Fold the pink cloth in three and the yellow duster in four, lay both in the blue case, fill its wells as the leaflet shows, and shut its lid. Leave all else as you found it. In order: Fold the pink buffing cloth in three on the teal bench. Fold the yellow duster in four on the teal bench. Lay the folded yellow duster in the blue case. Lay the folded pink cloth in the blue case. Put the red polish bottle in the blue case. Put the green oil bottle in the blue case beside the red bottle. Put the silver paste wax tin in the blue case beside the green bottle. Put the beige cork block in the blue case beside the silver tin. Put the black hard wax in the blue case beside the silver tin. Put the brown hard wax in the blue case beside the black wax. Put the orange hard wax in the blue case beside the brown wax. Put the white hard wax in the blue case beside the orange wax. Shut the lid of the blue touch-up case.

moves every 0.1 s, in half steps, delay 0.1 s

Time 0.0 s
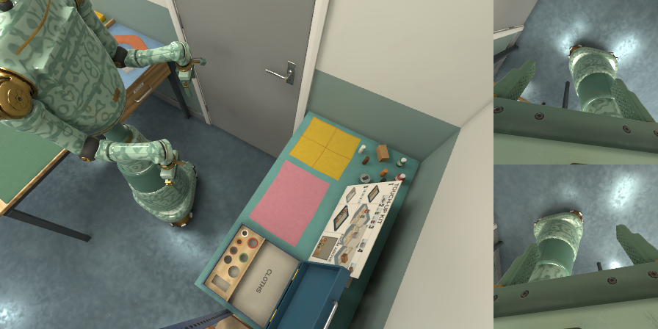C563 R411763364500600499495499400110e339716373 L414764484500600499495499400110e343717490

hold
R500504500 L500504500
R500516500e500516500 L500516500e500516500
R500530500e500534498 L500530500e500534498
R500542500e500544500 L500542500e500544500
R500550500e499544504 L500550500e499544504
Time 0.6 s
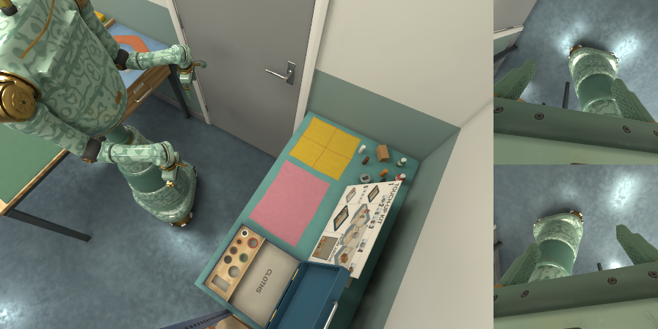C563 R411768364500600499495499400110e339720374 L414769484500600499495499400110e343720490

R500550500e499542504 L500550500e499542504
R498544500e498540502 L498544500e498540502
R498540500e500540500 L498540500e500540500
R500540500e500540500 L500540498e500540500
R500538500e500540500 L500538498e500540500
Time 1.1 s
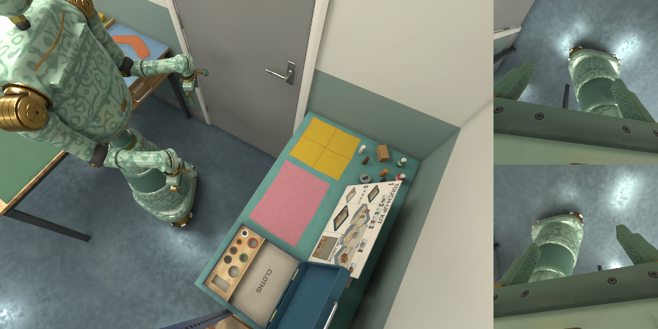C563 R411781364500600499495499400110e339731374 L414782484499600499495499400110e343732491

R500536500e500540500 L500538500e500540498
R500536500e500540500 L500536500e500540498
R500530500e501540496 L500528500e501540496
R500516500e500532492 L500514500e501532494
hold
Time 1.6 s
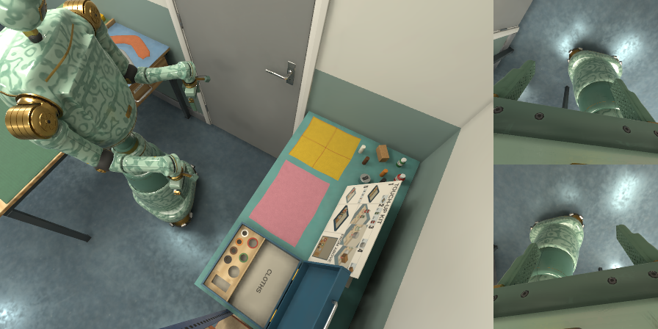C563 R411791364500600499495499400110e339743374 L414791484500600499495499400110e343743490

hold
hold
hold
hold
R500498500
Re501512494 Le500510492
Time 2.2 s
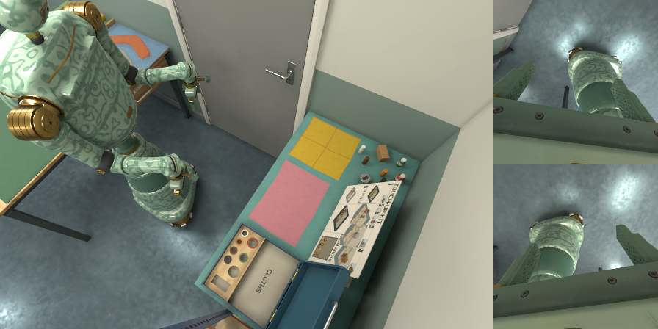C563 R411791364500600499495499400110e339744373 L414791484500600499495499400110e343745490

Re502524489 L500498500e503522485
Re503532485 Le504530481
Re504532481 Le505530476
Re505530478 L500500500e505528476
R498500500e504524483 Le506522480
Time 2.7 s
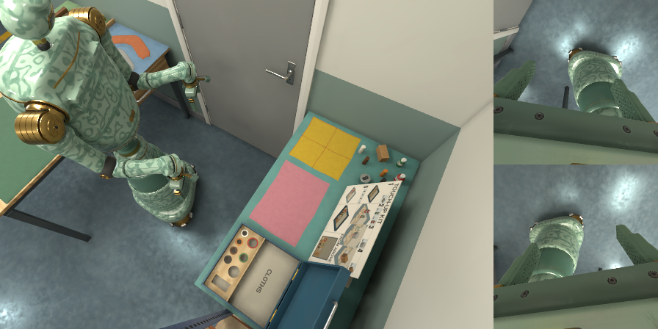C563 R411791363501600499494499400110e340750370 L414791484500600499495499400110e344751486

R498502500e502514489 L498502500
hold
hold
R500500500
hold
R497504497496498501500 L500500500
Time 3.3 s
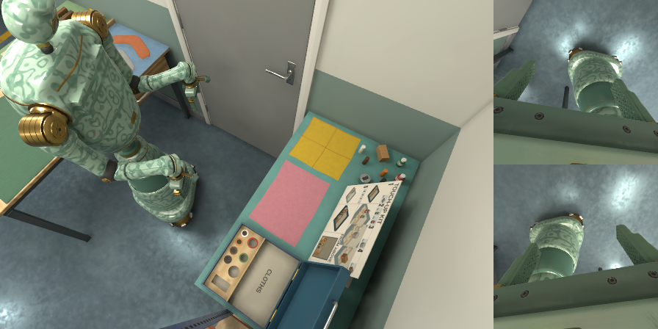C563 R411791364500600499494499400110e340754367 L414791484500600499495499400110e344754483

R491508490493494504500
R486512485489490507500e495502497
R482514477485486507500e494502499
R481516470480482511500e491502498
R479516462474478512500e492502494
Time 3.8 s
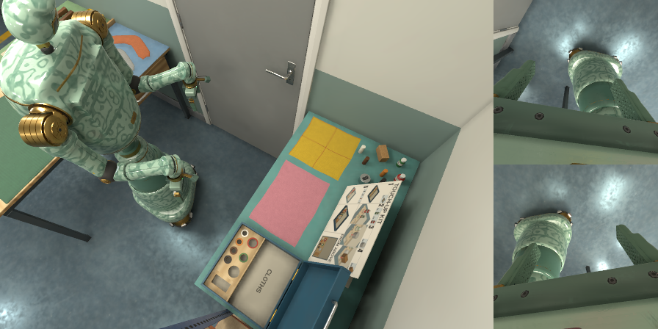C563 R408794359496599489504489401110e339754367 L414791484500600499495499400110e344754483

R481514451468472513500e490502490
R484506438460462515500e491500488
R491496426451452519500e490500484
R501482416444444523500e492500481
R510464411437440529500e493500479
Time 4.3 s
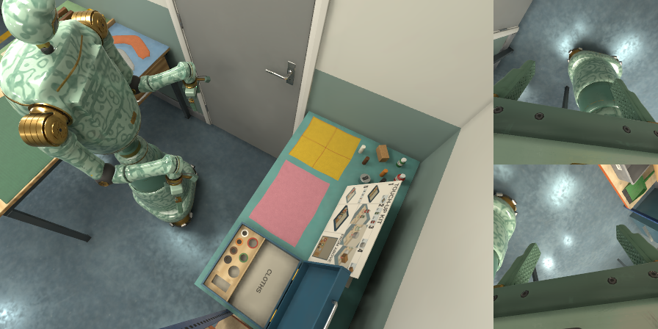C563 R404795343492586450541458419110e337754364 L414791484500600499495499400110e345754483

R517448414430436537500e493498477
R526430424422432545500e490498476
R536414442414432555500
R543402465406434563500
R550394495397440569500
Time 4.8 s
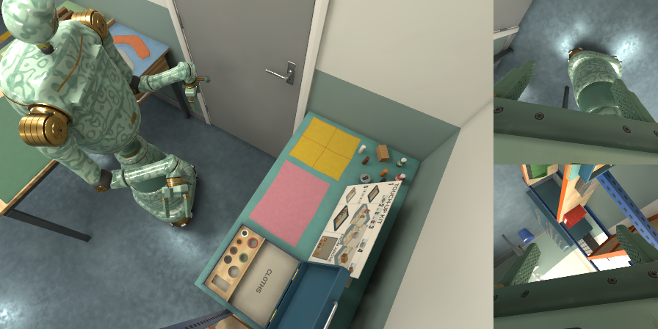C563 R412777323513531406591458499110e335754357 L414791484500600499495499400110e345754483

R554394531388446573500
R560396572373450574500
R572404609370454567500
R585422618392456549500
R591438610420458535500e525488466
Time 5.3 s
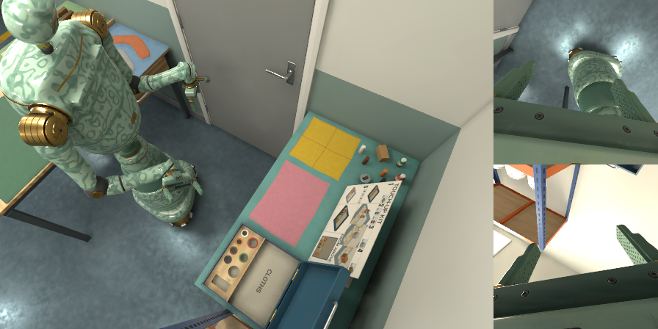C563 R429750341561457434577550538110e332752349 L414791484500600499495499400110e345754483

R589450609433460528500e526488471
R579462613434460525500e529488473
R566476616432460526500e526486469
R555488615432460524500e526484469
R545500609437460523500e528484469
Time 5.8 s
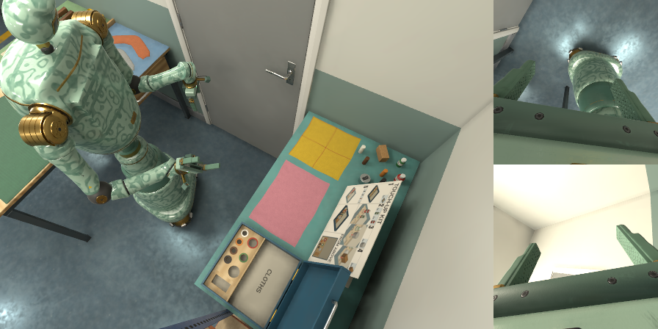C563 R450740371587452494548586514110e339749342 L414791484500600499495499400110e345754483

R537504598446460525500e528482469
R526506588455460527500e526480471
R513508583461458525500e526480471
R499514576461458525500
R488518571459458526500
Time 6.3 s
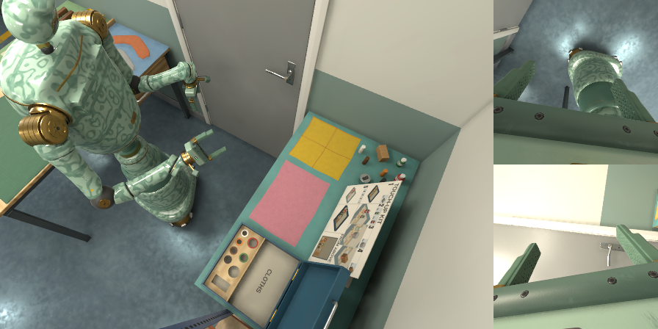C563 R457743396588481543528595484110e346745335 L414791484500600499495499400110e345754483

R477520563458458524500
R465522553458458522500e528474471
R456524543458458522500e527474473
R448526532457458520500e525474476
R443526519455460517500e523474476
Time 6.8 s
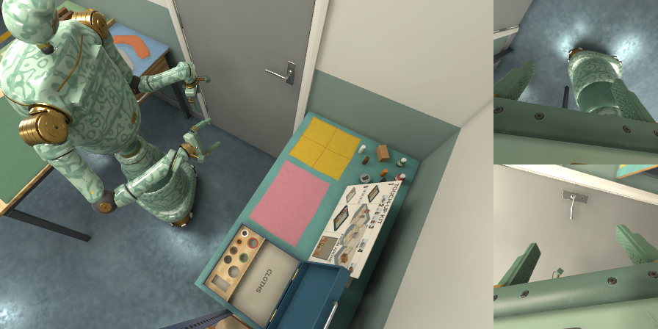C563 R448750410565522572521587455110e352740329 L414791484500600499495499400110e345754483

R440526506454460515500e522474479
R437524496456462514500e520476481
R437522486456464512500e520476481
R441520475455464510500e521478483
R444516464457466510500e519478483
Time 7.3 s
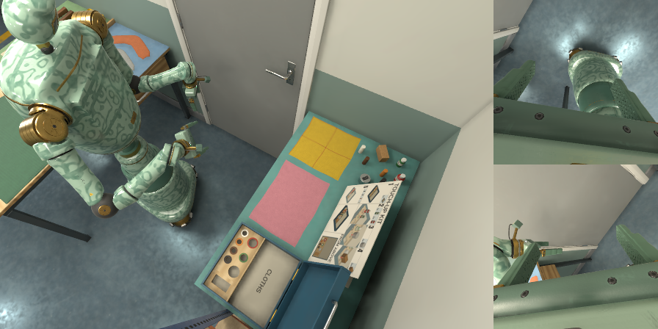C563 R432758409535561571532564430110e357734324 L414791484499600499495499400110e344754483

R447512459459468507500e515478486
R452508453460468505500e515478486
R458506450462470505500e514480489
R466502448464472504500e514482489
R471498447464474502500e512482491
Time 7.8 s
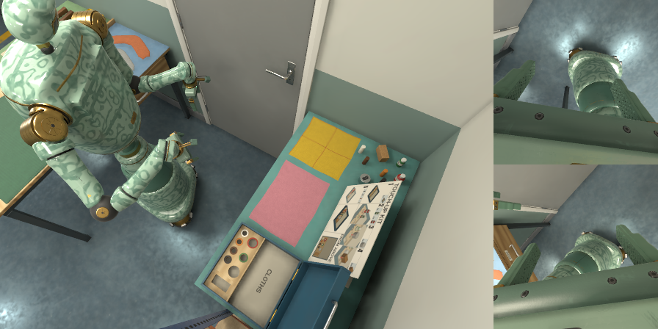C563 R420762396514586550551537423110e360728319 L414791484500600499495499400110e345754483

R476494448467476499500e510482491
R481492451469478501500e510484491
R483492455471480500500e510486491
R488490458475482500500e506488492
R491490461479484499500e505490493
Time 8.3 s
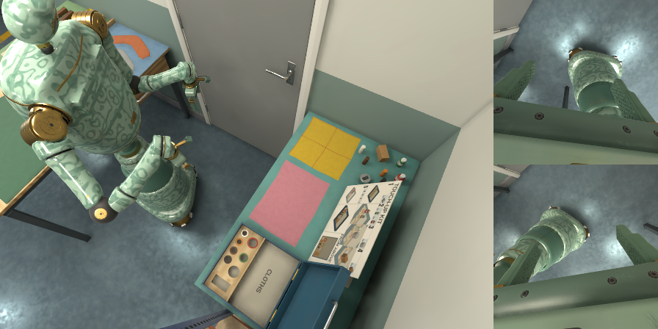C563 R415760382506597524568514428110e363724317 L414791484499600499495499400110e345754483

R494490466481488498500e505490495
R496492472483490498500e505492497
R497492476485490499500e503492497
R498494482489492498500e503494497
R500494490494496499500e502496498
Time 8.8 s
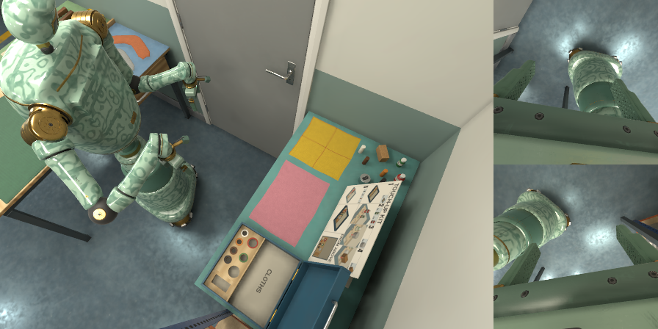C563 R413758373506599510576502434110e364722315 L414791484500600499495499400110e344754483

R499498494
R500498498
R500500500500500500500
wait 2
L500498500
L506494490498504498500
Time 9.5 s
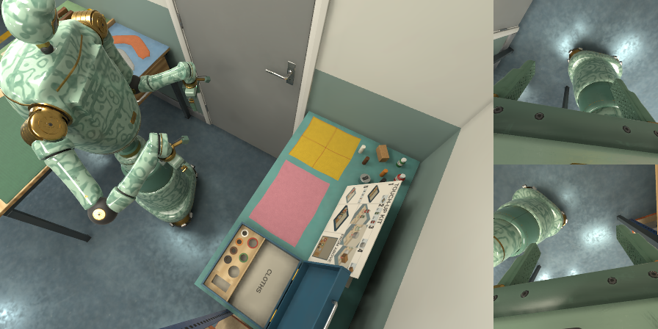C563 R414758372506599508576500435110e364721315 L414791484500600499495499400110e344754483

L521484466494514493500
L539468436489526488500e524498499
L550452404485538481500e534496498
L553436375482550477500e544492496
L547420350480562474500e554486496
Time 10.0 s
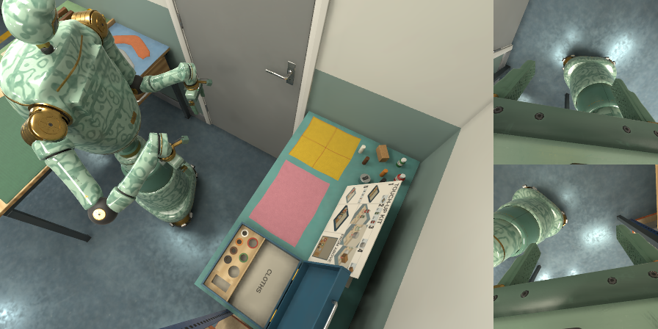C563 R414758372506599508576500435110e364721315 L422785471508599491476493403110e349753483

L529408331477572472500e558480495
L504402321479582472500e562476494
L473404319482588473500e567472495
L441416331486592475500e567470497
L411434354491592479500e565466497
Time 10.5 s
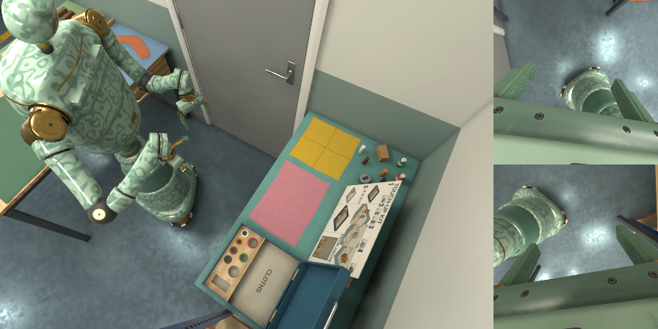C563 R414758372506599508576500435110e364721315 L426760426516592465418493444110e366747480

R498498500 L391454381498592484500e563464498
L381476412503588487500e557462499
L380498443506580492500e551462500
L387512471512572497500e546462502
L400522494514562499500e540464503
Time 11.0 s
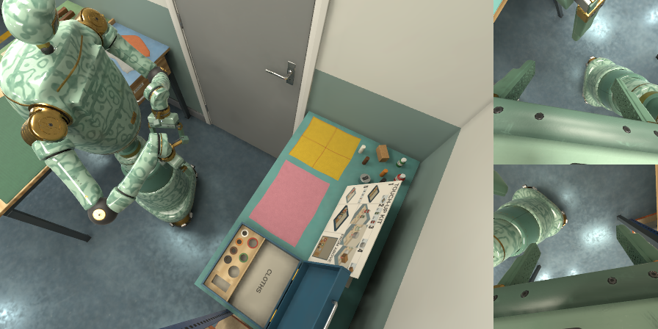C563 R413758372506599508576500435110e364721315 L398750397497591459403507522110e383737479

L420526510515552501500e533468503
L439524518513540503500e527476502
L457518516511528504500e519482502
L474512512507516503500e510488500
L489506505502508502500
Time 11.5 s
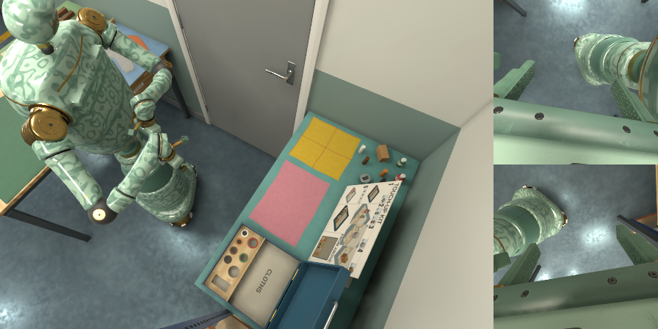C563 R413758372506599508576501435110e364721315 L378757398482595476421501562110e391730480

hold
hold
hold
R500504500e505494493 L500504500e515490505
R500516500e511488483 L498514502e533482509
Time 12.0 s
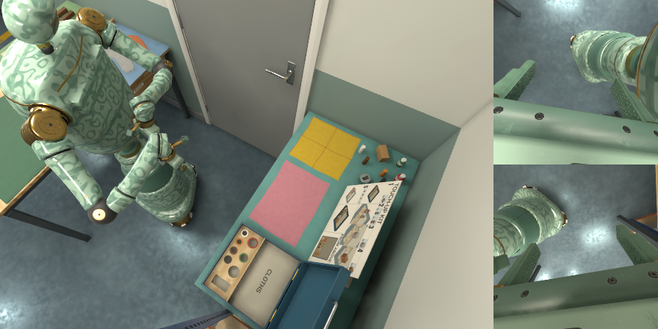C563 R413758372506599508576501435110e364721315 L377758399481595477424500565110e391729480

R500528500e514494480 L500528502e539486509
R500540500e512506483 L502538500e536498506
R500548500e511516485 L502548500e530508503
R498550500e508524490 L500550500e525514502
R498544500e508526492 L498544500500500502500e521518501
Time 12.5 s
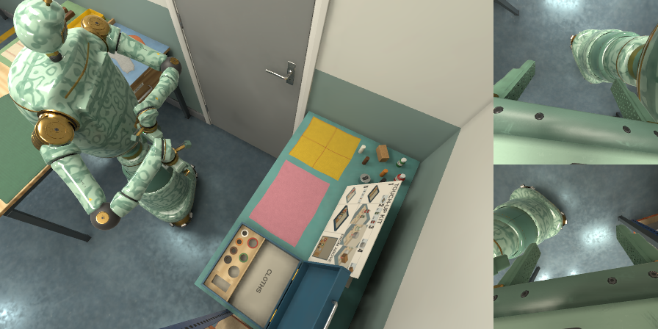C563 R414768372506600508576500435110e367722311 L377768399481596477424500565110e400728482

R498540500e508526492 L498538500e518520500
R500540500e509528494 L500538500e518520500
R500540500e509530494 L500540500e518522500
R500540500e509532494 L500540500e518524498
R498542500e509534494 L498542500e518524498
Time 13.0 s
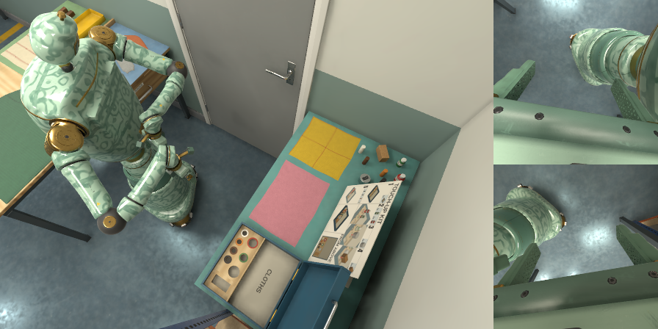C563 R413780372506599508576500435110e369729309 L377780399480595478424499565110e405733481

R500542500e509534494 L500542500e518524498
R500540500e509532494 L500540500e518522498
R498540500e509530494 L500538500e518520496
R498538500e509530494 L498540500e519518496
R500534500e511528493 L498536500e521514493
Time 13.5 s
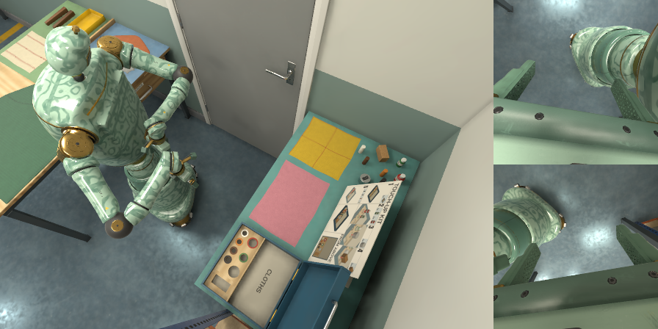C563 R413792372506600508576500435110e371738307 L377791399480595478424499565110e410740480

R500526500e513524493 L500526500e523506493
R498512500e511510493 L500512500e519492494
Re505498497 Le509486496
L498498500500500498500
hold
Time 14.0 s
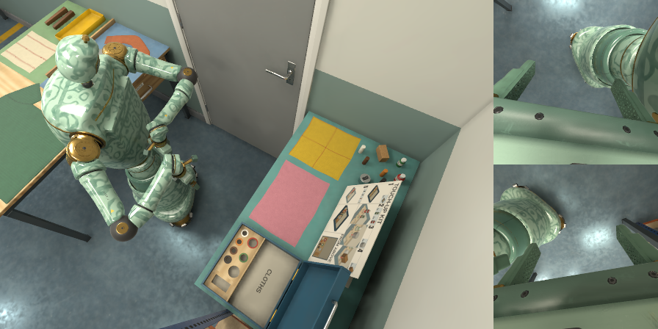C563 R413796372506599508576500435110e374743305 L377796399481596478424500565110e415740478

hold
hold
hold
B502499500
B504498500
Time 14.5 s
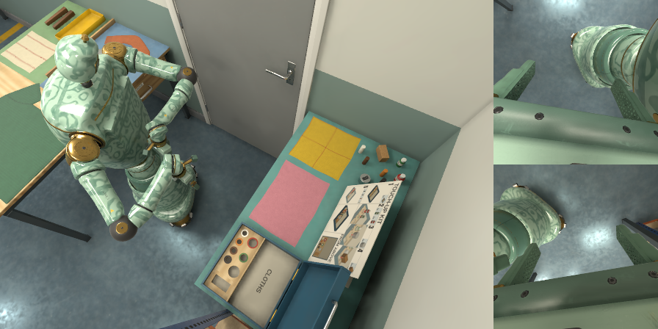C563 R413796372506599508576500435110e374743305 L377796399481596477424500565110e415739478

B505498500
B506497501
L498500502 B508496501
B511495501
B512494501
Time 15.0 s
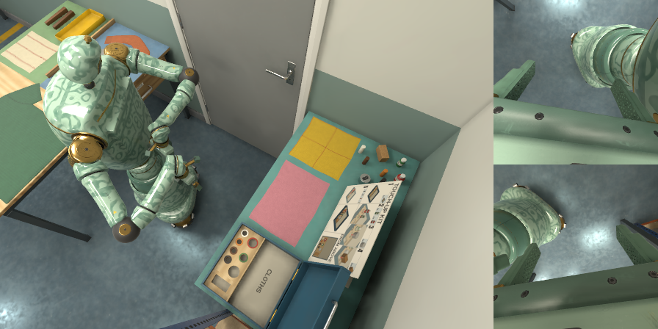C563 R417796371506599508576500435110e377743304 L380796397481596477424500564110e418740477

B514493501
B515492501
B516492501
B518491501
B520490501
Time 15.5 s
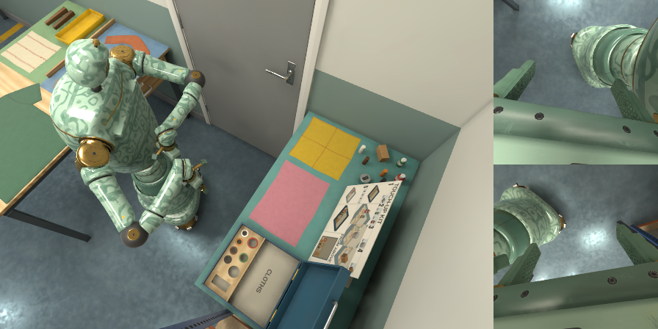C563 R425796366506599508577500436110e385743300 L389796393481596477423500564110e425740473

B521490502
B522490502
B523489502
B524488502
B525487502
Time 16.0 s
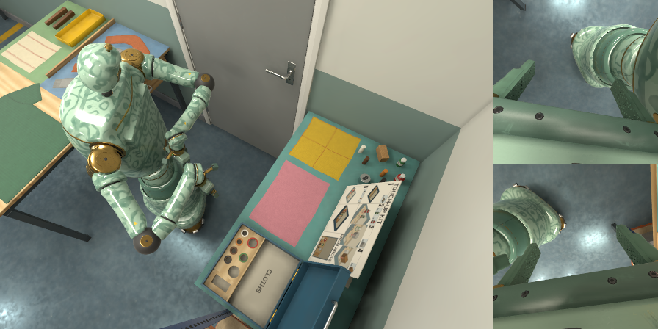C563 R437796361506599508577500436110e397743294 L401796387481596477423500564110e436740468

B527487501
B528486502
B528486502
B529486502
B529486502
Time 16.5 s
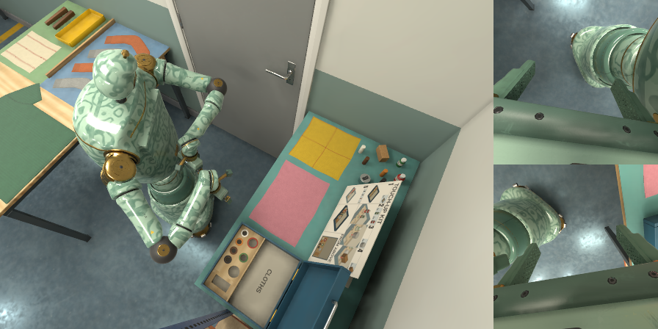C563 R453796353506599508577500437110e412743286 L416796379482596477422500563110e450740460

B530485502
B530485502
B531485502
B531485503
B531485503
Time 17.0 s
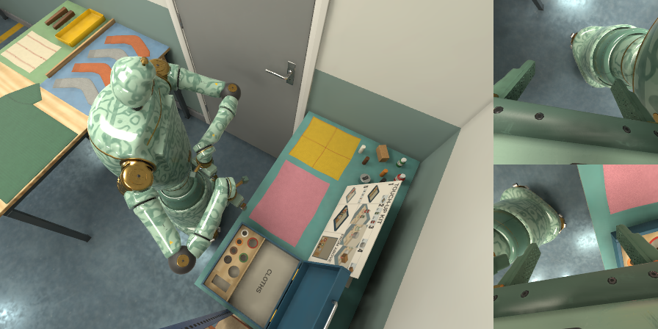C563 R469796345506599508578500437110e430743278 L432796371482596477422500562110e466740452

B531485502
B531485502
B531485502
B531485502
B530485502
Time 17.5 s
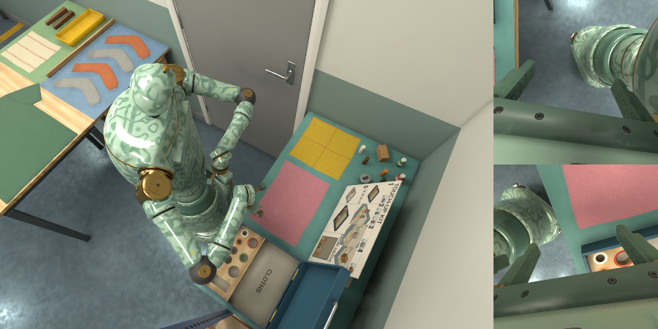C563 R487796337506599508579500438110e448743270 L450796363482596477421500562110e483740445

B530485502
B529485502
B528486502
B528486502
B527487502
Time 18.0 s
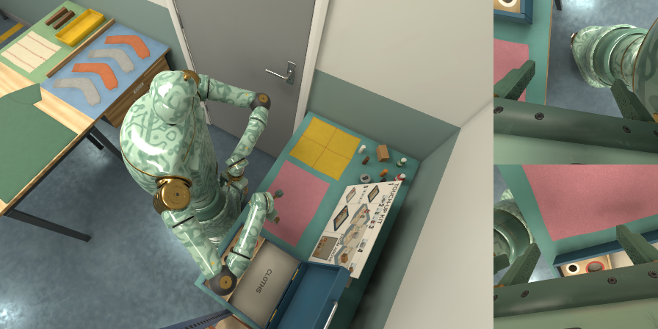C563 R503796330506599508579500439110e465743262 L466796355482596477421500561110e499740437

B526487502
B525488502
B524488502
B523489502
B522490502
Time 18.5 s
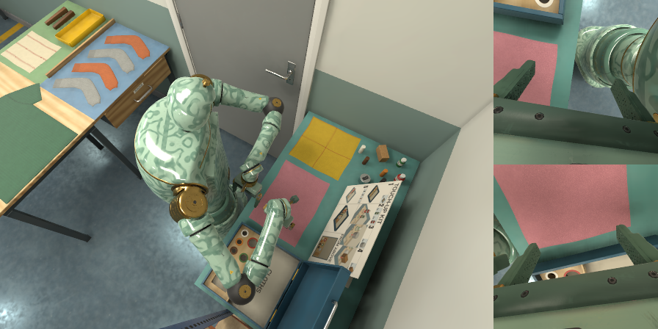C563 R517796324506599508579500439110e480743255 L480796349482596477420500561110e512740431

B521490501
B519490501
B517491501
B515493501
B514493501
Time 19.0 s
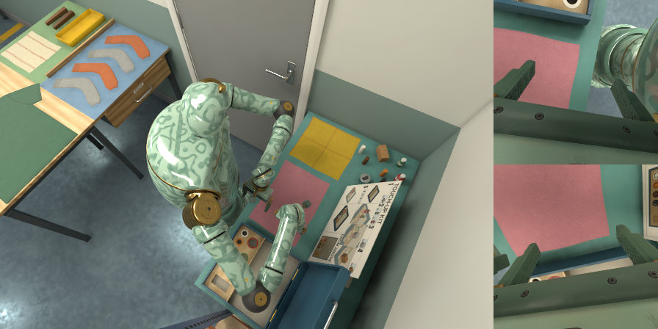C563 R528797319506599508580501440110e491743250 L491796343482596477420500560110e523740426

B513494501
B512495501
B510495501
B508496501
B506497501
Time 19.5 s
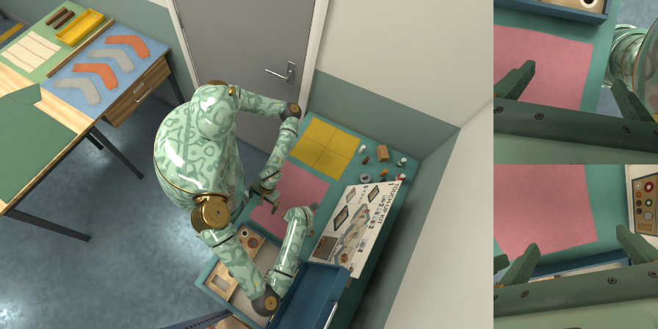C563 R535796316506599508580500440110e499743247 L497796341482596476420500560110e530740423

B504498500
B502498500
hold
hold
hold
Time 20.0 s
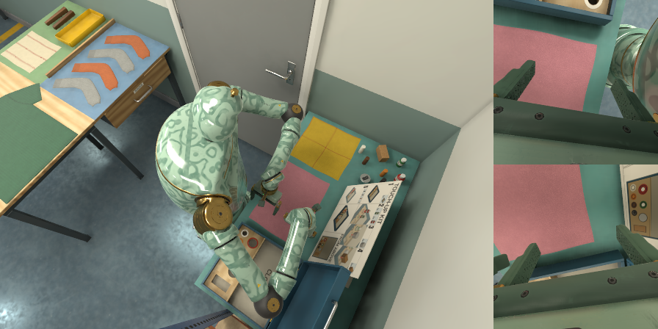C563 R536796315506599508580500440110e501743246 L499796340483596476420500560110e532740422

hold
hold
R498502498500500500460 L498502498502500500460
R490518490498498500460 L490520492507498494460
R481536482495496503460 L484538483512496491460
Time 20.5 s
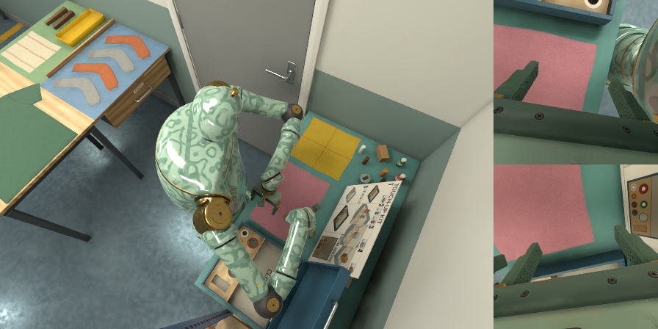C563 R536797315506600508580500440089e501743246 L498797340483596478420500560086e531740421

R477546479495496503476 L480544476516496488479
R478546476495496503500 L481546478516496488500
R476546477495496503500 L481546480516496488500
R477544479495496503500 L479546480516496488500
R477544479495496503500 L479546478516496488500e468522440
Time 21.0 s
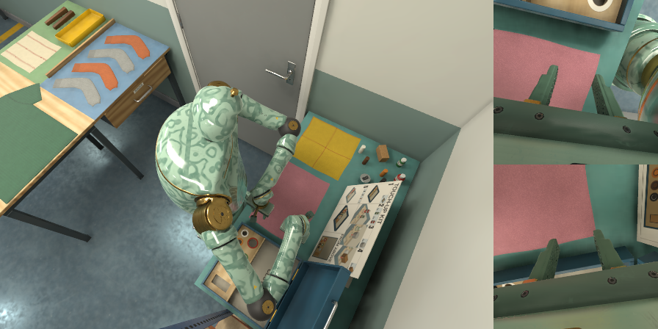C563 R530810309502600503583500444050e495746244 L493810334494599492418500557050e528741405

R479542480495496503500 L481540480514498491500e462538451
R487526489 L487524489509498494500e475530473
hold
R500498500
L500498500
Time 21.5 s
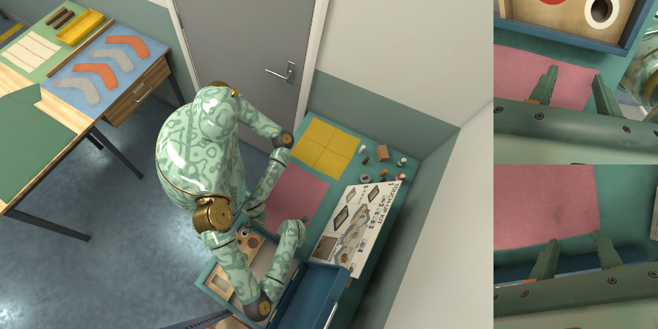C563 R527817306500600500584500445050e492748244 L490817331500600500416500555050e521747394

hold
hold
R500506500 L500506500e495512505
R500512502 L500512502e492522508
R498514502 L498516500e490526509
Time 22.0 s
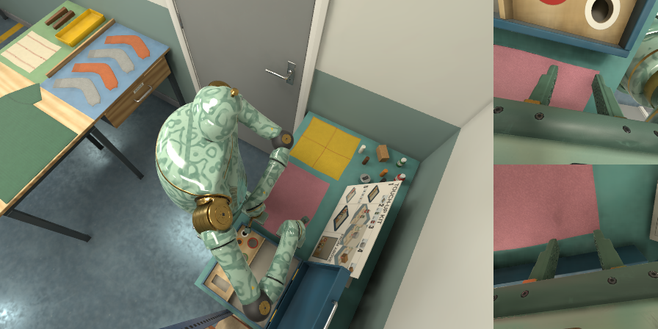C563 R527818306500600500584500445050e492748244 L490818330500600500416500555050e521748395

R498514500 L498516500e489524507
R498514500 L500514500e493518504
R498514500 L500512500
hold
L500502500
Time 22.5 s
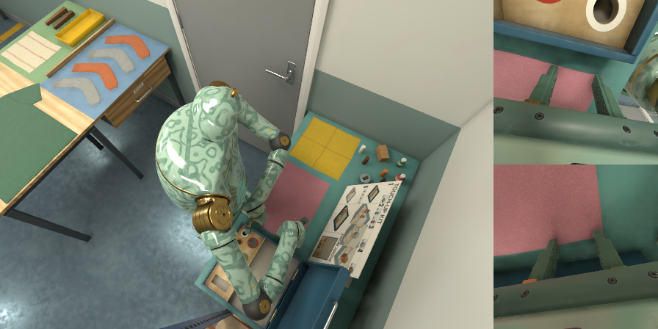C563 R527822306500600500584500445050e492750244 L490822330500600500416500555050e518754396

hold
hold
R500502500 L498502500
R500506500 L498504500
R498506502 L500506500
R498506502 L500506500
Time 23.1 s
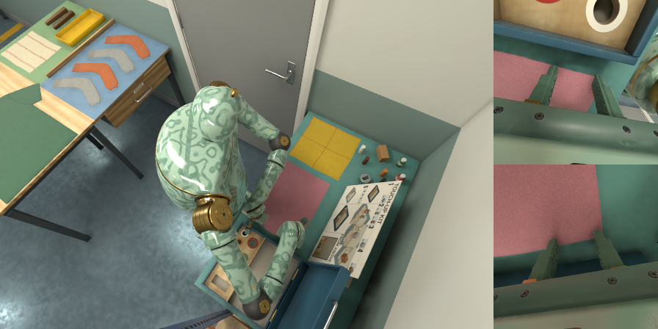C563 R527822306500600500584500445050e491751245 L490822330500600500416500555050e518754396

R500504500
hold
hold
R498500500500500500488 L502504500500500500490
R495502503 L504504499500500500490
R493502504 L505504497500500500491
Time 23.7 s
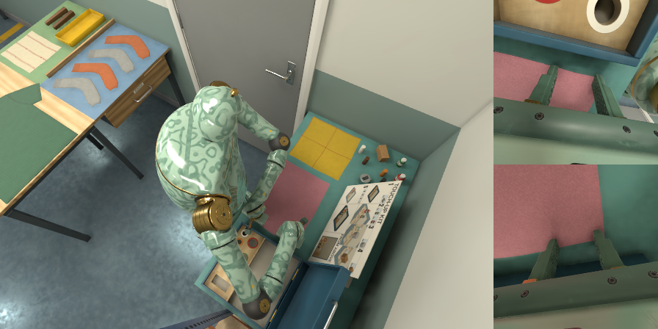C563 R526823306500600500584500445050e491751245 L490823330500600500416500555045e518754396

R493502504 L507504496
L506504499500500500490
hold
L500504500500500500509
hold
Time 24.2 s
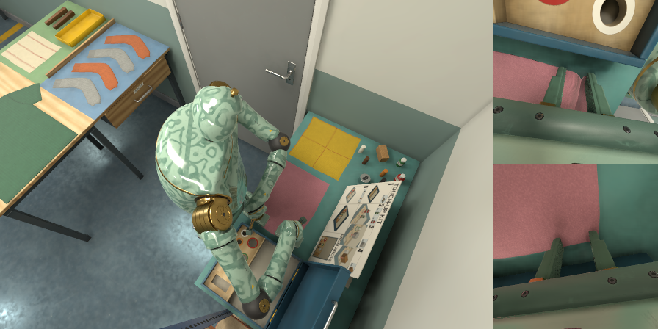C563 R526823307501600500584500445038e491752245 L491823330500600500416500555028e518754396

hold
hold
hold
R495502503500500502490 L504504499500500500490
R493502504500500502490 L506504499
R493502506500500500492 L507504496
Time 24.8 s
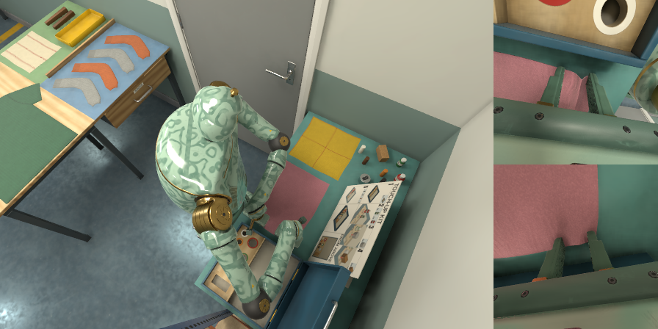C563 R525823307500600500584500445028e491752245 L491823329500600500416500555027e518754396

R493502506 L507504496500500500497
R495502503
hold
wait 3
R496502501500500502490 L504504499500500498490
R493502504 L507504496
